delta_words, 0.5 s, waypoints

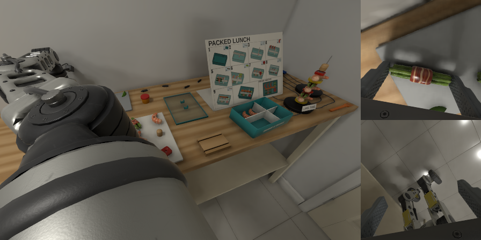R 391 152 -175, 0 100 0, 1 0 -100, 110. L -487 393 537, 0 100 0, 97 0 -24, 93. Base. Head 59 43. Camera 420, 0 68 74, 100 0 0

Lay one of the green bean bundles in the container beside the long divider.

L right 9 up 31 near 1 ccw 1 close 4 B500500500
